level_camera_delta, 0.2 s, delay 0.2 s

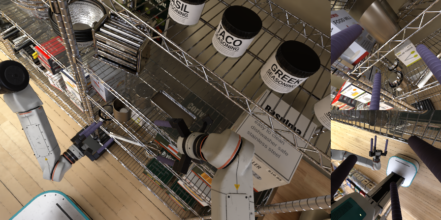R 114 616 244, -42 81 41, 89 29 34, 110. L -131 933 395, 64 -2 77, 67 50 -55, 116. Camera 937, 15 86 48, 99 -17 0

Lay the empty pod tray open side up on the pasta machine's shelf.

R488500486499500501500 L489498492498500502500
